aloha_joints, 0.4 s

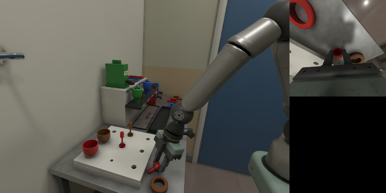R joints -22 25 -10 123 28 17 122, 502 123 26, 26 12 -96, -71 70 -10, 31. Torso joints 407. Base. Camera 438 548 437, 28 -91 -31, -95 -31 3
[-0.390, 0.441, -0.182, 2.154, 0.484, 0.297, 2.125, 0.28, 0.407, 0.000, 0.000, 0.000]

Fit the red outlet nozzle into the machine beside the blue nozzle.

[-0.368, 0.385, -0.156, 2.170, 0.390, 0.325, 2.204, 0.00, 0.408, 0.000, 0.000, 0.000]
